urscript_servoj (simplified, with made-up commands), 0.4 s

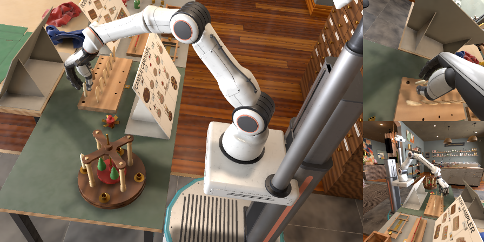R joints 22 41 80 -10 35 -8, 739 -250 87, -16 6 -99, 91 -37 -17, 28, tips 21 42 176, 33 91 178, 9 91 178, -14 57 94, -30 56 85. Torso joints 522. Base. Camera 286 770 1059, 1 -68 -74, -99 -10 9
servoj([0.3801, 0.7231, 1.4046, -0.1722, 0.6190, -0.1482])
rq_move(203)
set_thumb([0.021, 0.042, 0.176])
set_index([0.033, 0.091, 0.178])
set_middle([0.009, 0.091, 0.178])
set_ring([-0.014, 0.057, 0.094])
set_little([-0.030, 0.056, 0.085])
set_torso([0.522])
set_base([0.000, 0.000, 0.0000])

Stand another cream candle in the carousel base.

rq_move(242)
set_thumb([0.022, 0.055, 0.175])
set_index([0.031, 0.081, 0.175])
set_middle([0.007, 0.081, 0.174])
set_little([-0.030, 0.056, 0.084])
set_base([0.000, 0.000, -0.0004])
